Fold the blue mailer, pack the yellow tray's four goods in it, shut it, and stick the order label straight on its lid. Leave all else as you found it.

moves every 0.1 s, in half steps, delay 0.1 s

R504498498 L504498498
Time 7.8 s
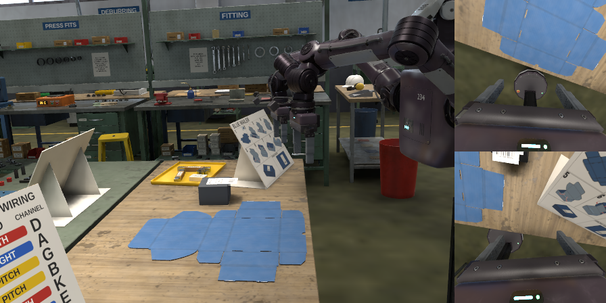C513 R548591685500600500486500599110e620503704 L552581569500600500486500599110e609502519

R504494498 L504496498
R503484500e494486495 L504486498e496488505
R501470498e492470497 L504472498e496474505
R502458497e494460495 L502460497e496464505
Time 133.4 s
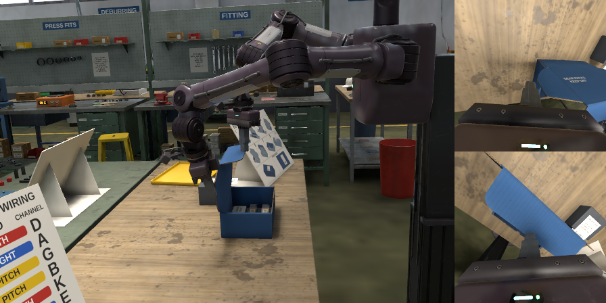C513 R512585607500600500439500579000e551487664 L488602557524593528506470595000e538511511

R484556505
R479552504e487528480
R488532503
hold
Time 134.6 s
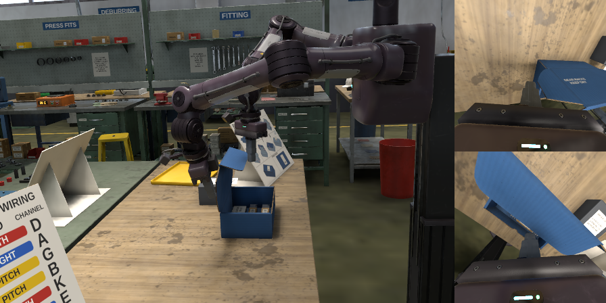C513 R520592617499600500439500579000e554488676 L487602557524593528505470595000e538511511

R522502614493522492500e544498591
R507506613490536487500
R494512608488540483500
R480516606488542483500e535544567
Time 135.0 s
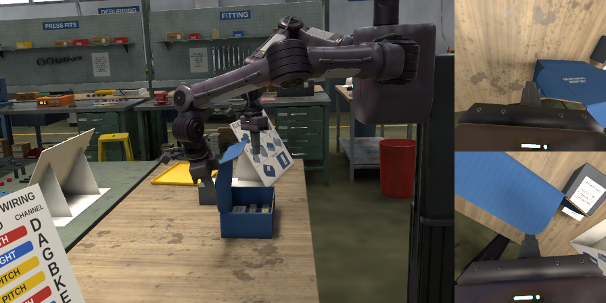C513 R522593642507599491459511591000e565491696 L487602557524593528505470595000e538511511

R471520601486542485500e525548549
R458526591486542485500
R438530566489544484500
R426528535489544484500
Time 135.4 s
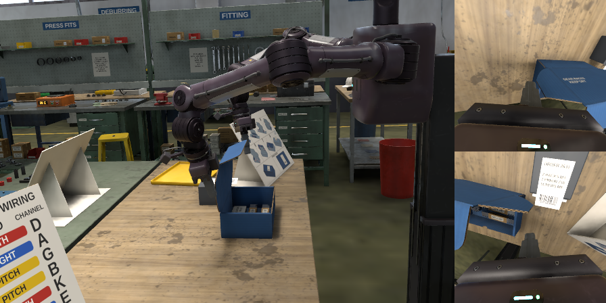C513 R512599662514596477494524597000e567500702 L488602558524593528506470595000e538511511

R438522506488542486500
R460512493488536489500
R485504494
R501498498500504500500
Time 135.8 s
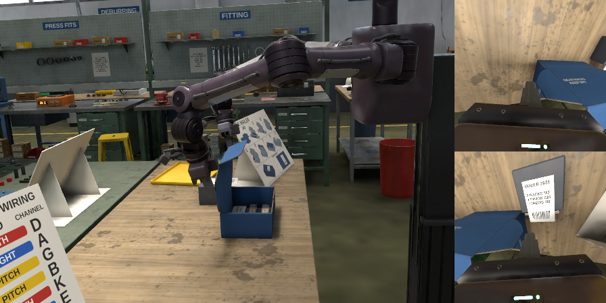C513 R501603663516593466519531593000e561507697 L487602557524593528505470595000e538511511

hold
hold
hold
hold
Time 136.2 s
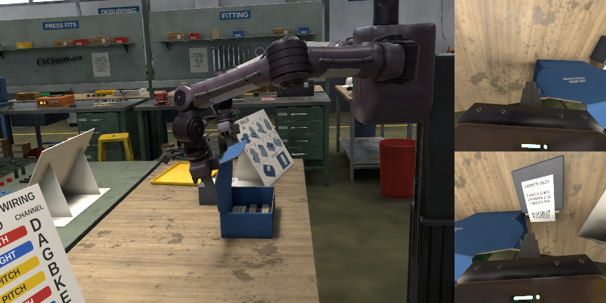C513 R502602663515593467519530593000e561507697 L488602557524593528506470595000e538511511

R502500497
R502498497
hold
hold
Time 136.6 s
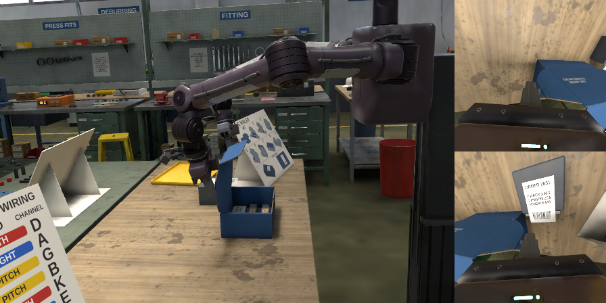C513 R501602662515593467519530593000e561507697 L487602557524593528506470595000e538511511

hold
R498498489 L503498512
R497498478500498500500 L503498522
R504500478 L511500518
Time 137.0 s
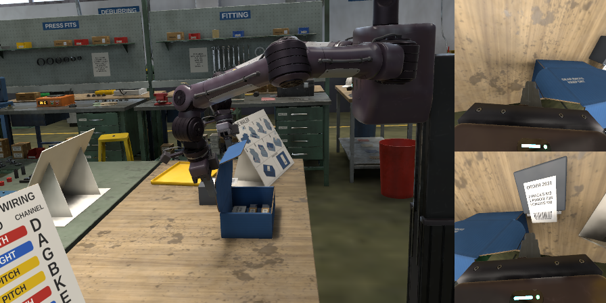C513 R501602660516593467519530594000e560507695 L487602560524593528505470595000e537511512

R516500485 L522500511
R528500486 L531500506
R532502484 L534502505
R528502486498500496500e500500500 L532504504501502496500
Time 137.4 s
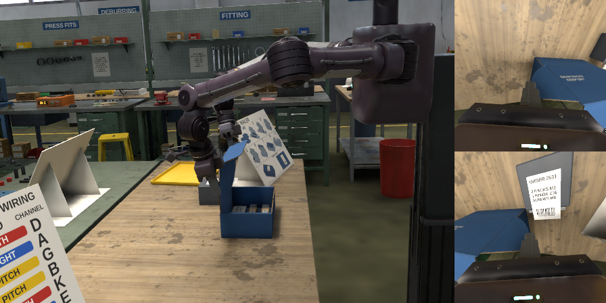C513 R505602658516593468519529594000e563507699 L492602561523593527505471595000e539511508

R524504485496500492500e491498488 L528504506500500493500
R524504481496500492500e493504490 L530504510500500490500
R529504474497500490500 L534504515501500488500
R531502469498500489500 L539502522501500488500e494496515
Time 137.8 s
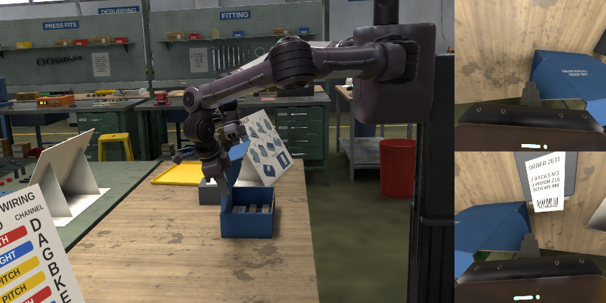C513 R511603656522592466521529593000e563506698 L498603562529592527503471596000e539512508

R531500463497500488500 L541502526500500487500e492492521
R530502457497500488500 L539502532500500487500e491500526
R525502454497500488500 L535502537500500487500
R517502448498500486500 L531502546500500487500
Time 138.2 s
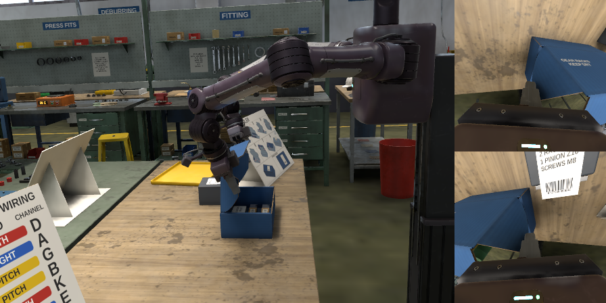C513 R516603647531589465523529593000e560508696 L506603568538589526501472596000e537511511

R513502447498500489500 L524502548500500487500e483508550
R507502465498500493500 L514502531499500492500e487502540
Le494500521
L504498501
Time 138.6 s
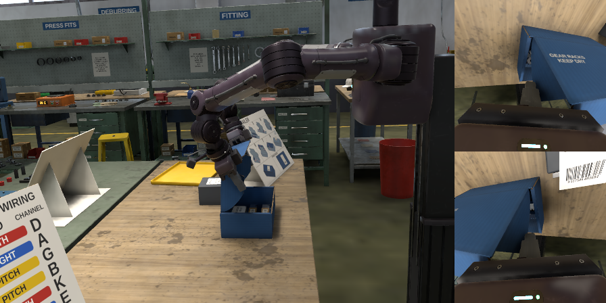C513 R517604640536586464525528593000e557510691 L509604575544586525499473596000e535511517

hold
R505500496 L504500501
R506508492501500496500 L508508506501500496500
R510520487 L510520510
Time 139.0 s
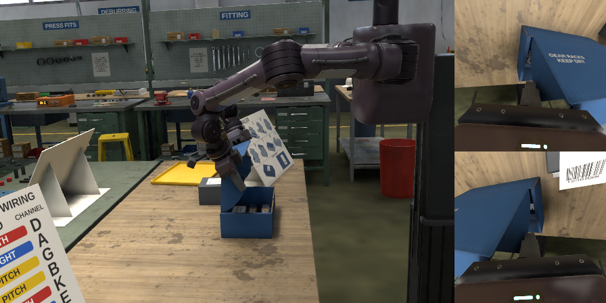C513 R517604640536586464525528592000e556510690 L509604576545586525499472596000e535512518

R517530488501500508500 L516528505500502510500
R523536490505498524500 L523536502501502526500
R523540492508498529500 L524540501501502531500
R523542492508498529500 L523540500500502530500
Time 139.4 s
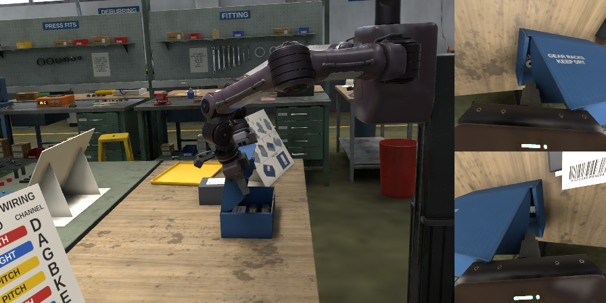C513 R521608638520591464521532593000e564512700 L513609576528592529504469595000e540515506

R518542493507498530500 L518540499500502530500
R515542494507498530500e522510524 L514540501501502531500e518508466
R512540494508498529500 L512540501500500530500e515512476
R512536494508500529500 L512536501500500530500e516516479
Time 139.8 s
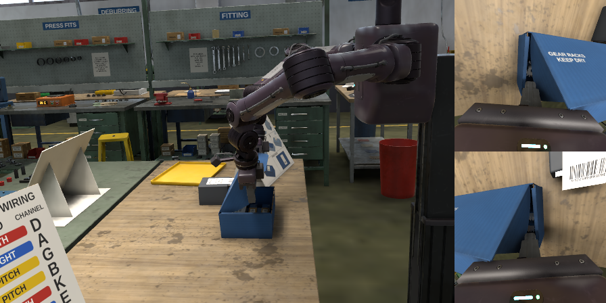C513 R524616638494594468512533594000e572515709 L516616576503595532512468594000e546517495

R509532494506500525500 L509532502500500527500
R506528495507498520500 L506526502499500522500
L503516502
R501508496504500501500 L500508503497502500500
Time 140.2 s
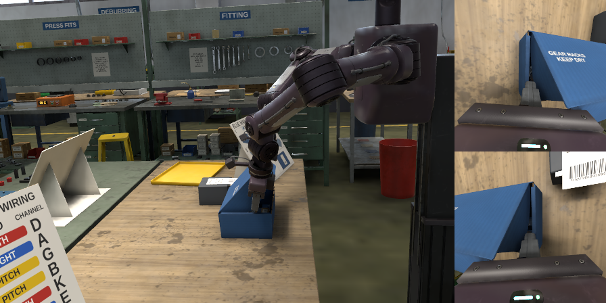C513 R525620638479593470507532595000e577518712 L517620575487593534517469593000e550520490

hold
hold
L500500497
L499482482
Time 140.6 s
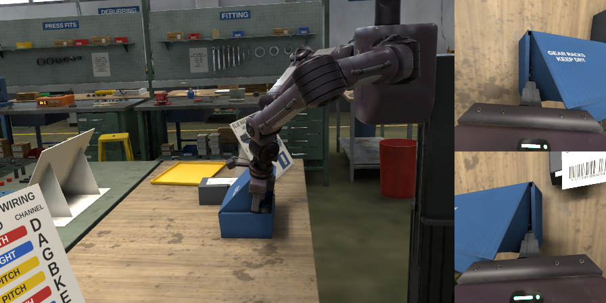C513 R525620638478593470507532595000e577518712 L517620575487593534518469593000e550520490

L497462465
L500444467
L504436478499504502500
R500506497 L507432490494526501500e505462494
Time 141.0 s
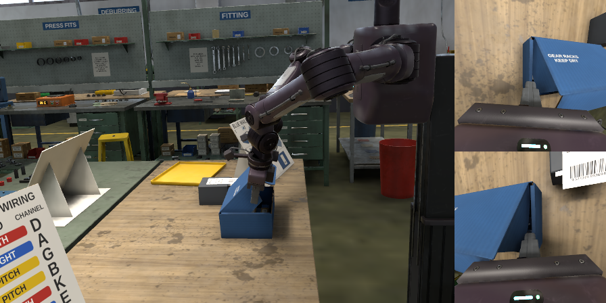C513 R525620637478593471507531595000e576518712 L517609570488594533519470593000e555515485

L510432497489550502540e489454512
L510432507489560502540e480454523
L508436516489560502540
L509452534486562502540
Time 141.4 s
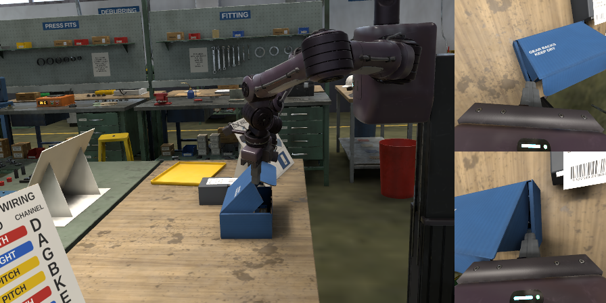C513 R525621637479593471507531595000e576517711 L518594571499596528556477580000e552505488

L510470553486562502540
L510486563489560502540
L511494566489560502540e450474595
L509498567488560503540e456472605
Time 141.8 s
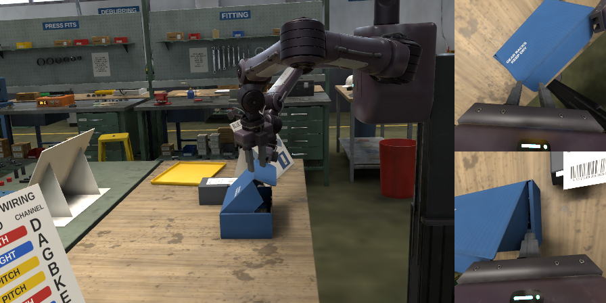C513 R525621637479593471507531595000e576518711 L521590584508598517587485546048e541499507

L509500567488560503528e464476611
L511500566489562502500
L509504564489558502500
L509520557490546503500
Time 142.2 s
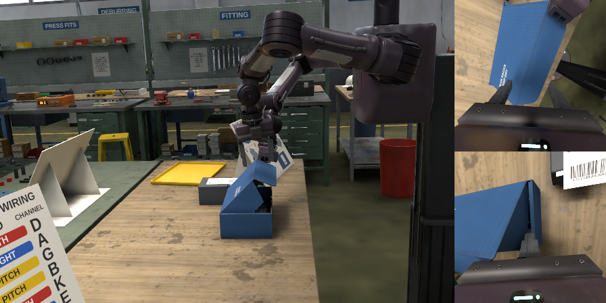C513 R525621637479593471507531595000e576518711 L522591600511599503599489503076e535494531

L508536546496534502500
L505542526499518502500
L501540508
L501524498
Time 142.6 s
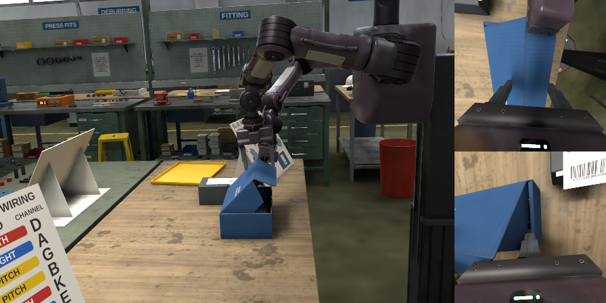C513 R525621637479593471507531595000e576518711 L524599607511599498599489487076e534498542

hold
hold
L501500498500500500500
L501500498
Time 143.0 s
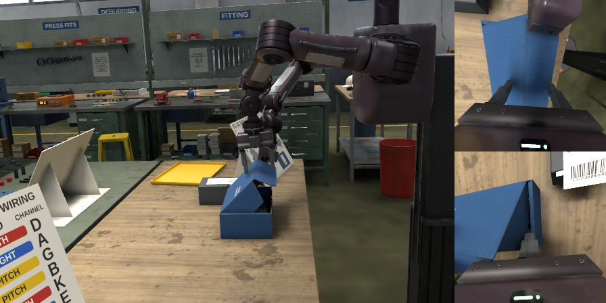C513 R525621637479593471507531595000e576518711 L523600607510599498599490487076e534499543

L502502497
L501516496501496506500
R502502501 L498530496502494511500
R502500507 L492532497502496517500e498512506
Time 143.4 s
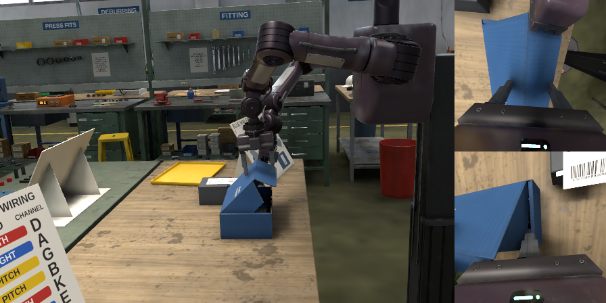C513 R525621638479593471507531595000e576518711 L523603607506600499599494490076e534500542

R502496514 L490532497502498517500e500506507
R504494515 L488532499502500514500e498512509
R505492516 L487530498500500513500
R502492517 L487528498500500510500
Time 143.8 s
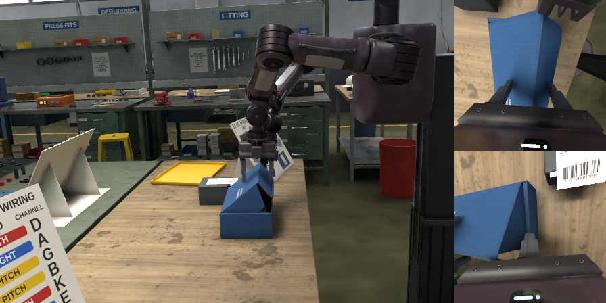C513 R526620641479594471507531595000e578517713 L520610607495600500599505490076e533502543

R502494517502498501500 L487528498501500508500
R502494517514490508500 L492528497501500516500
R500492517527480518500 L502526497502500521500
R499492514533476523500 L508522496501500518500
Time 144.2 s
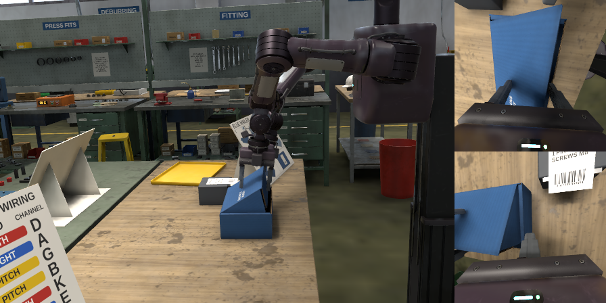C513 R526619645475595479497521598000e579515714 L519616607484599501598516491076e533505545

R499492514535476524500 L511518496501500508534
R498492516533474523500e481486486 L521516496501500496500
R497492518533474523500e487498490 L528514496499500484500
R495492514532476524500e495516496 L529512494497502480500
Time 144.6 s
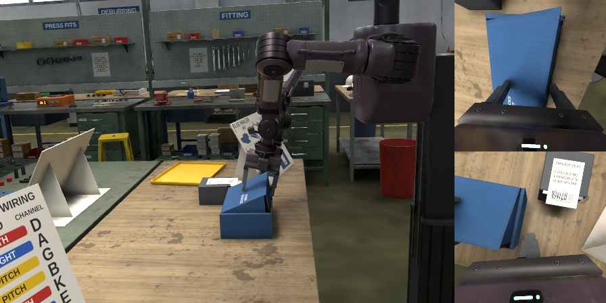C513 R525617649461592497477493597000e576514712 L523619607484599502598516491097e533507545

R496492515533476523532e492512491 L522512494497502480500
R494490515533476523500e490508493 L512514497499500482500
R492492514532476524500e500516500 L510518497498500486500
R493492510532476524500e509526504 L508518496
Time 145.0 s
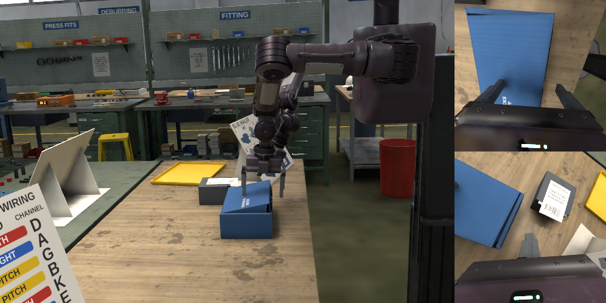C513 R523615653444583510463464586000e576517711 L525621606495600500599505490110e533510545

R492490511533476523500e511522508 L505518496
R492492511533476523500e500500500 L505516496500500497500
R491492508532476524500e476474485 L504512498
R491492506524480518500e470468480 L504508498
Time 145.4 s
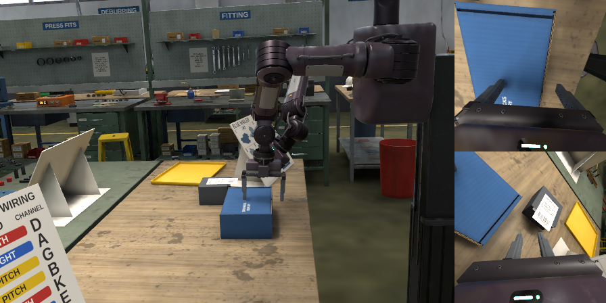C513 R521614656429568518457438566032e575517711 L525624606495600500599505490110e533511546

R495494504514488511500
R496498499511490508500
R494496501511490508500e533556523
R498496506511492508500e544576528
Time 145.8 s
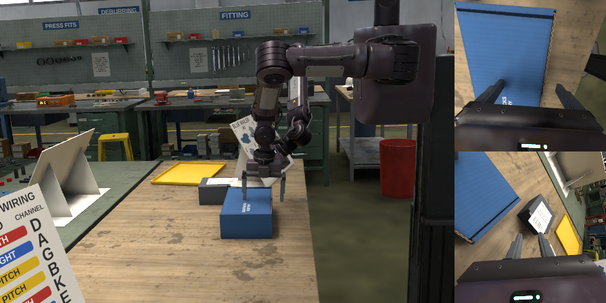C513 R519613656423562518456429555032e574518710 L525624606495600500599505490109e533511546

R498492516515490514500e524568508 L505506496
R493494512520486517500e498554489
R490492507524482518500e490550480
R490492507527480520500e494550481
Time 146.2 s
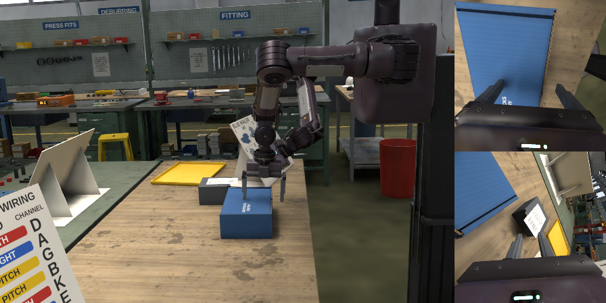C513 R518612659416551518459418540032e576531709 L525624606494600500599506490110e533511546

R488490509530476523500e506544489
R490490510532474524500e520542497
R490490510534476525500e526536505
R490490510527480520500e524522508
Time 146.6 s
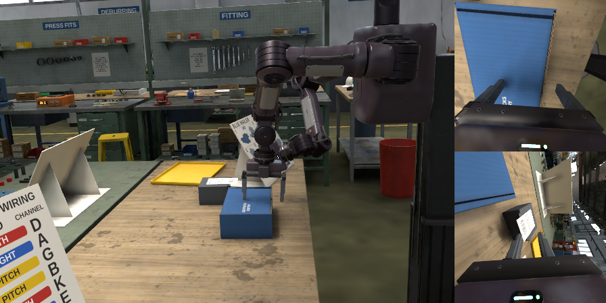C513 R516610662406532511469406511032e580540709 L525624606494600500599506490110e533511546

R490490513516488512500e519502512
R492494507508494506500e511498508
R497498500
hold
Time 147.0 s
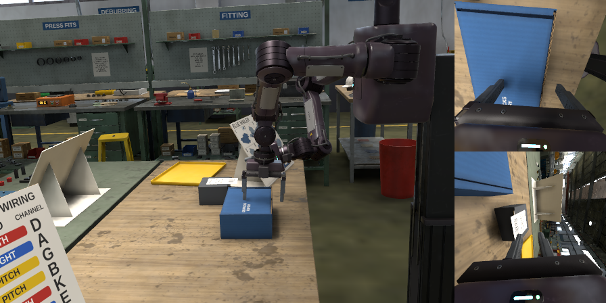C513 R514609664404526508474403502032e583540710 L525624606494600500599506490110e533511546

R501498498
hold
hold
hold
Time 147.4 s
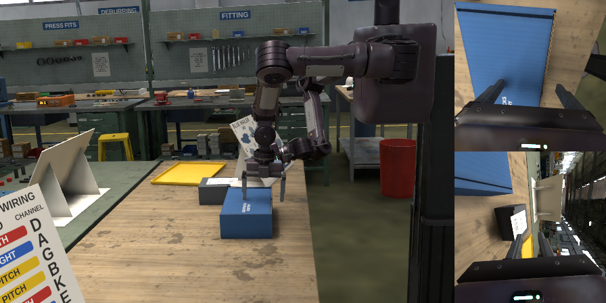C513 R514609664404526508474403502032e583540710 L525624606494600500599506490110e533511546

hold
hold
R501498496
hold
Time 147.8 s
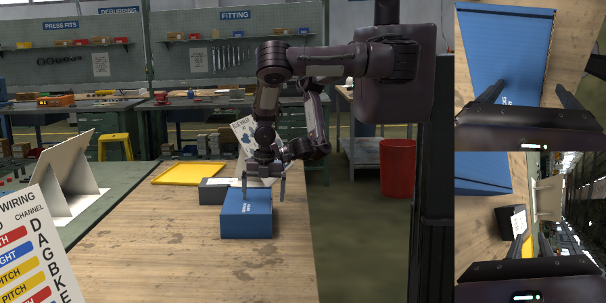C513 R514609664404526508474403502032e583540710 L525624606494600500599506490110e533511546

hold
R502502497 L505496496501500496460
R501528498e508520496 L505454496501500496460
R497552500e519540492 L502412497500500497460
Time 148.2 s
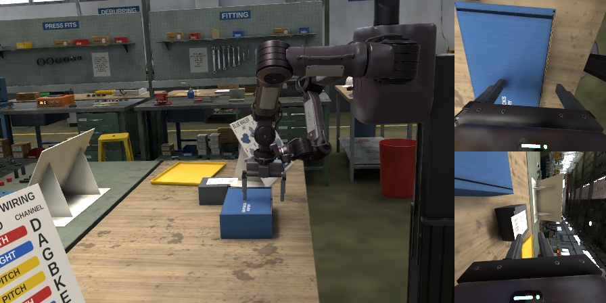C513 R513612664404526508474403502032e583542710 L526621606496600501599504490109e533509544

R488556503e520542490 L502432497
R474550505e517534490 L506476499498500499460
R459530504e510520493 L503496500498500499460
R453512502e504508498 L501500498500500500460
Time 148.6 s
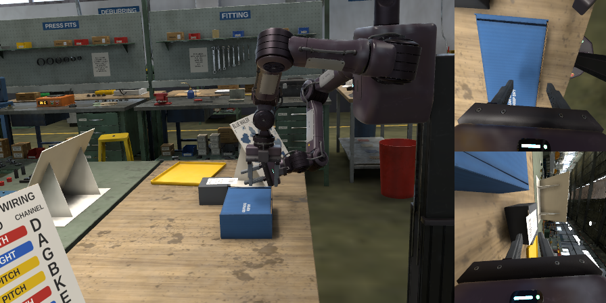C513 R507623665404525508475403502032e587550708 L526612606496600500599504490070e533504543

R463502499e498502499 L500500497500500500460
R476498499500500500468 L501498496500500500460
R490496497 L504498498500500500460
R500496497 L504500498500500500460
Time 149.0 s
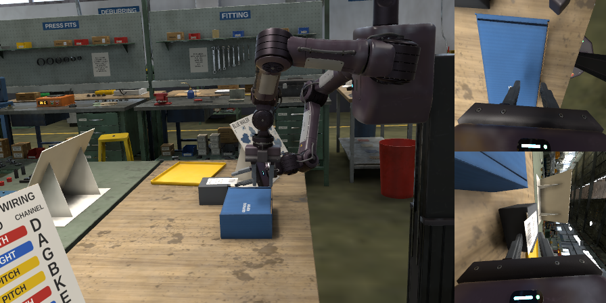C513 R501623666404526508474403502032e587550707 L526612606496600500599503490030e533504543

L503500500502500501470
L501498498
hold
hold
